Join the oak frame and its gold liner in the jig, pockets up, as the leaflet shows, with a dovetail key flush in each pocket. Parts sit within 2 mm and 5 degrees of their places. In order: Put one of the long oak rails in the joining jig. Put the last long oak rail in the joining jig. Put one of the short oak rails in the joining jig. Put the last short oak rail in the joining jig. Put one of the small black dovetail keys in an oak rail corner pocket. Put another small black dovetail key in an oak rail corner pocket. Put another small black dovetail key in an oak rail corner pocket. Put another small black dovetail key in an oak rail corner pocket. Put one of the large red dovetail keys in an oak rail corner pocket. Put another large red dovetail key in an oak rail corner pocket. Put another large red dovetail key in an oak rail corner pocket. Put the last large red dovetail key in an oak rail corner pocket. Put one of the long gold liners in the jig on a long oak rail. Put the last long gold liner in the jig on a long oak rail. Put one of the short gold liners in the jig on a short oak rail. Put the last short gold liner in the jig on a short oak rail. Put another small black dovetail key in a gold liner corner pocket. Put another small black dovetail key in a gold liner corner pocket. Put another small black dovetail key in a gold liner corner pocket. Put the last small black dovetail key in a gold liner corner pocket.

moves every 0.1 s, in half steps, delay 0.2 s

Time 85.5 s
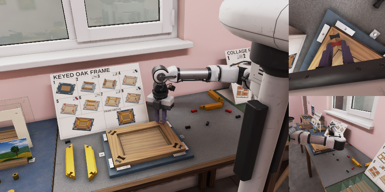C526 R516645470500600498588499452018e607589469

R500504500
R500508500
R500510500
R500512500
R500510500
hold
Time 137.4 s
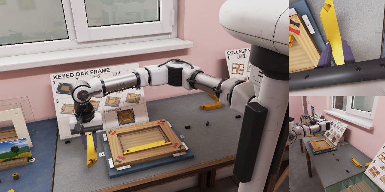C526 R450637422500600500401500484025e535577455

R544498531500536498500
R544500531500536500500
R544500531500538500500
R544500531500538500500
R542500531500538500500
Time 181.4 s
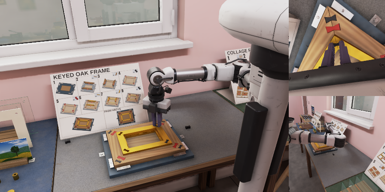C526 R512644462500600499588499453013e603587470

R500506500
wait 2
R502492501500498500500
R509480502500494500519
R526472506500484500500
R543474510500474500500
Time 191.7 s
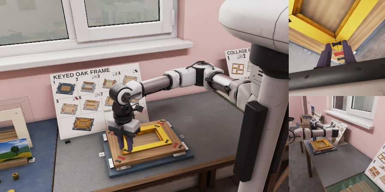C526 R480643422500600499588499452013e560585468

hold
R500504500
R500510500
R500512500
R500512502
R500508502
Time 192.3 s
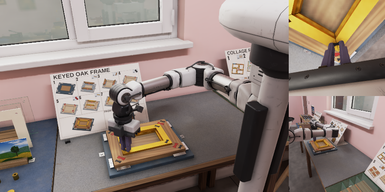C526 R480644422500600498588499452013e560586468

hold
hold
R497492503500498500500
R487478505502494500519
R464470514506486501500
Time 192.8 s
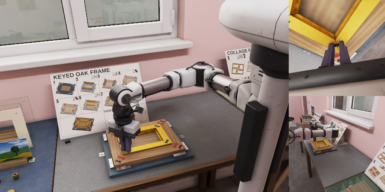C526 R480644422500600498588499453013e560586468

R444472523510476500500
R431482530515470501500
R426492534515468501500
R422498535515468501500
R418500535515468501500
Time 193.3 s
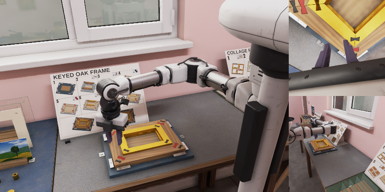C526 R466639429500600508596502473032e548579463

R418500535515466501500
R418500537516466500500
R418500537517466502500
R418500535515466503500
R418498535515466503500
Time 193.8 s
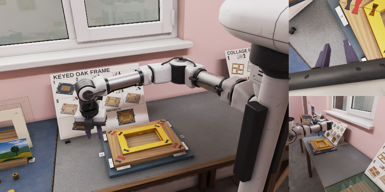C526 R444639439496598520600504504032e533576454

R416500536516466500500
R416502536516466500500
R419508533515466503500
R425526532515470503500
R436544527513474501500
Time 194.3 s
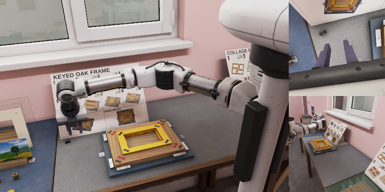C526 R422640448488594530593501535032e519576442

R459548518509484502500
R481538508
R497522503500498502500
hold
R500502500
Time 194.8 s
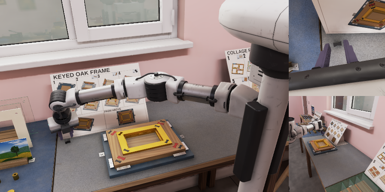C526 R413649452483592534588499547032e513582433

hold
R500502500
R500510500
R500518500502500500500
R500522500
R500520498
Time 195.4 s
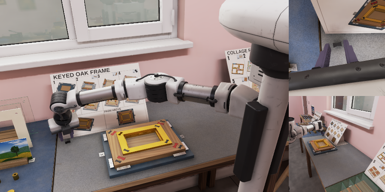C526 R413651452483592534588499547032e513584433

R500512500
R500504500
hold
R500500500500500500468
hold
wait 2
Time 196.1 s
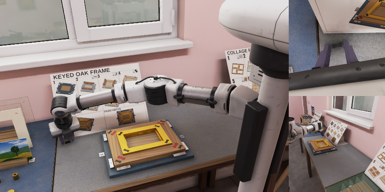C526 R413654452483592535588499547032e513585433

hold
hold
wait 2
R500484500
R502466500
R510442500500498500500
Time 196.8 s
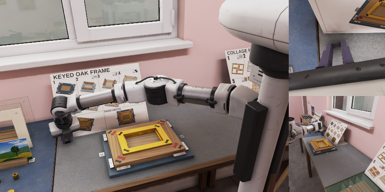C526 R413654452483592535588499547021e513584433

R522428499500494500500
R551442500500486500500
R582470499500478500500
R598490500498472499500
R602498499498470499500
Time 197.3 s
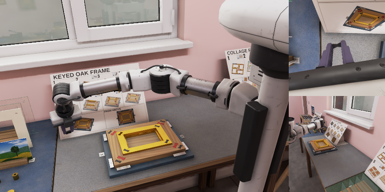C526 R420639452480592534584499554021e525575447

R606502498500470498500e607496572
R608502497500470498500
R606502498498470499500
R602500499498470499500
R596504498500472498500
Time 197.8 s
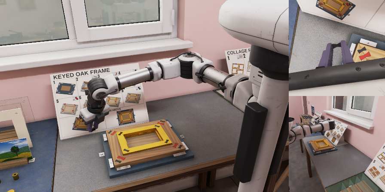C526 R448638451471592526567499575021e554573466

R588506498500476500500
R567510497498482500500
R543512498498488499500
R520508499
hold
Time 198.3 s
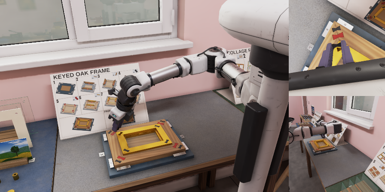C526 R470639450466592519549501587021e576572471

R500500500
hold
R498502500
R500508500
R500514500
R500514500
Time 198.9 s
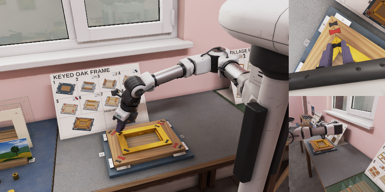C526 R472640450466592518548500588021e576573471

R500512500502498500500
R500510500
R500508498
hold
hold
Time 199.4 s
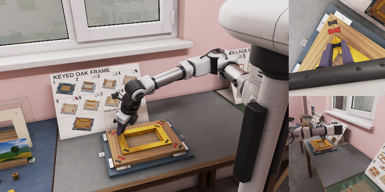C526 R472643450466592519547500588021e576574471

hold
R500500500500500500510
R500500500500500500506
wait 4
R497496503
R489486507
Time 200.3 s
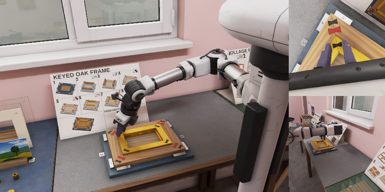C526 R472644450466592519547500588027e576574471

R487486507498500500486
hold
hold
hold
R500504500
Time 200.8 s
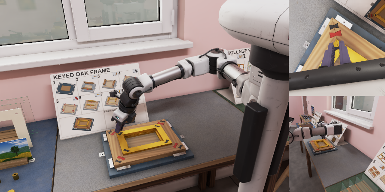C526 R470642451466592518547500588013e575574471

R500510500
R500514500
R500514500
R500510500
hold
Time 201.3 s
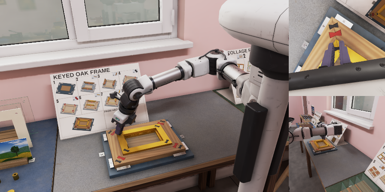C526 R470644451466592518547500588013e575575471

hold
R500490498
R495470495500500498540
R478444487497500495540
R459426475495500487540
R441428460492500481540
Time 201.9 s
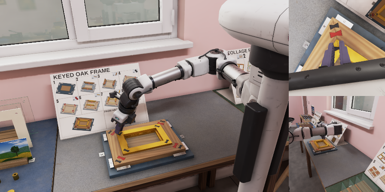C526 R469640451467593517547500588013e572572471

R427436451489500478540
R422442448486500476540
R422444446486500476540
R424450448488500476540
R428452453489500478540
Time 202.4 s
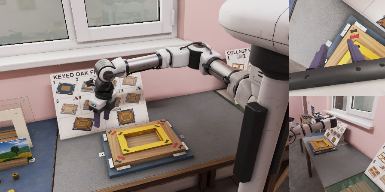C526 R451622439485599508547500588053e544563460

R444464464490500484539
R466478477493500489500
R486490491
R495496497
hold
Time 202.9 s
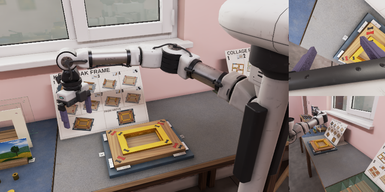C526 R437613430501600499547500588110e526561445

hold
hold
hold
hold
hold
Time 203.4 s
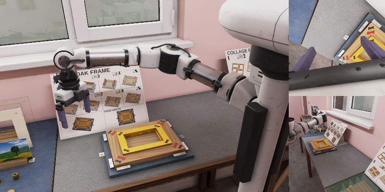C526 R437612430501600500547500588110e526561446

hold
hold
hold
hold
